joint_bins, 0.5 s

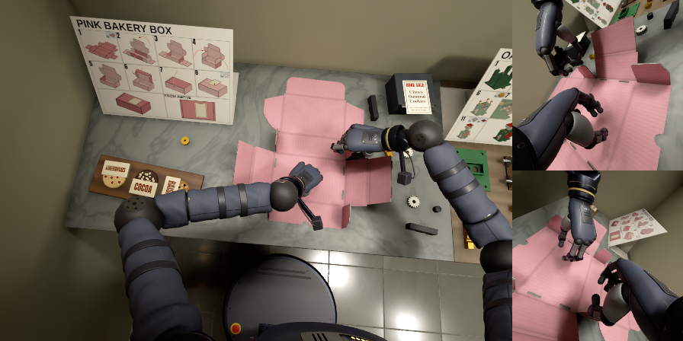R joints 45 31 -51 83 82 -66 -51, 548 -83 100, 3 9 -100, 13 99 10, 11, tips 18 29 106, 18 66 107, 6 44 74, -10 40 66, -21 39 60. L joints 52 34 -87 109 29 -54 45, 450 19 47, -1 0 -100, -75 66 0, 30, tips 15 -24 124, 24 -69 125, 6 -69 125, -10 -40 66, -21 -39 60. Torso joints 845. Base. Camera 245 155 947, 26 1 -97, 10 -100 1

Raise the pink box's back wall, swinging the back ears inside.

133 118 133 101 137 130 105 30 128 128 128 128 128 128 128 128 128 128 128 128 128 128 128 124 118 131 125 119 117 140 80 128 128 128 128 128 128 128 128 128 128 128 128 128 128 128 128 128 128 128
